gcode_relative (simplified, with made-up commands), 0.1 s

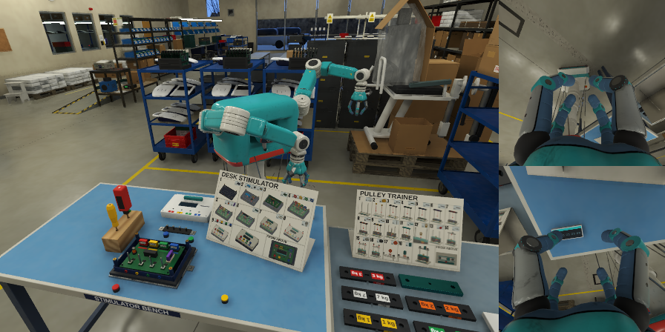R 395 -46 163, -1 0 -100, -98 17 1, 76, tips 0 -45 123, 45 0 123, 0 45 123, -45 0 123. L 155 621 324, 1 -1 -100, 76 65 1, 32, tips 0 23 123, 23 0 123, 0 -23 123, -23 0 123. Base. Camera 1182 -758 800, -76 46 -45, 53 85 -2

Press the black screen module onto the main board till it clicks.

T1 G91 G1 X5.5 Y11.3 Z-24.4 A0.1 B0.2 C2.3 S75.9
